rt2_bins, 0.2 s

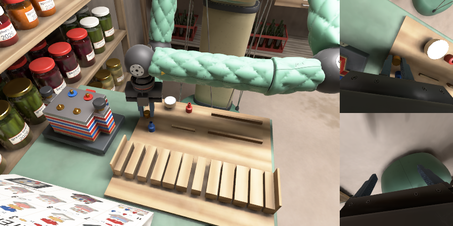R 267 -297 198, -36 34 -87, -87 -46 18, 110. L 666 -109 875, 0 0 -100, -33 94 0, 23. Base. Camera 1115 158 1441, -62 -25 -74, -37 93 -1

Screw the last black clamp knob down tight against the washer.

0 128 128 128 128 128 128 0 128 128 130 128 128 128 171 128 128 128
